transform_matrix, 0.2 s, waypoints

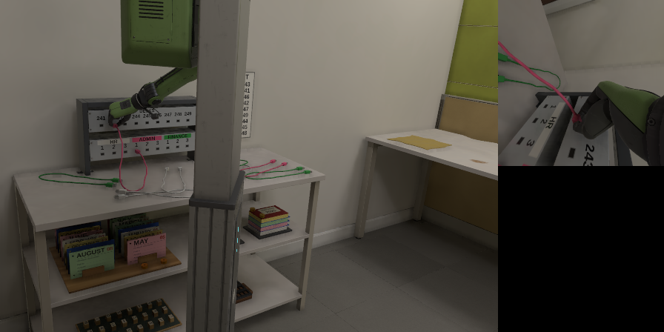R 400 -581 965, 48 -55 -69, 78 62 5, 2, tips 16 35 124, 16 59 125, 7 45 63, -10 43 56. Base. Camera -255 1064 1352, 6 -95 -30, -99 -8 7
matrix: -0.400 0.783 0.477 0.400 0.561 0.620 -0.549 -0.581 -0.725 0.048 -0.687 0.965; gripper: 0.002; thumb: 0.016 0.035 0.124; index: 0.016 0.059 0.125; middle: 0.007 0.045 0.063; ring: -0.010 0.043 0.056
base: 0.000 0.000 0.000

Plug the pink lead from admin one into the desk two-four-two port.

matrix: -0.380 0.792 0.478 0.402 0.548 0.609 -0.573 -0.587 -0.745 0.044 -0.666 0.966; gripper: 0.000; thumb: 0.021 0.068 0.107; index: 0.023 0.026 0.108; ring: -0.010 0.042 0.056
